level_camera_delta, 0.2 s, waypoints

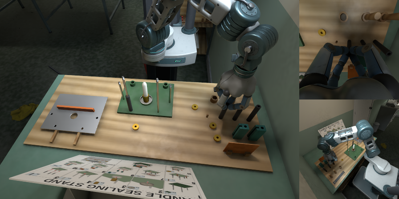R 258 536 392, 0 100 0, 61 0 -79, 12, tips 0 -14 156, 15 0 157, 0 16 156, -16 0 157. Base. Camera 1500, -4 78 62, 100 6 0

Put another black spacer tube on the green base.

R497462500500500500488t500510495i482500490m500484491r518500490 B500500500
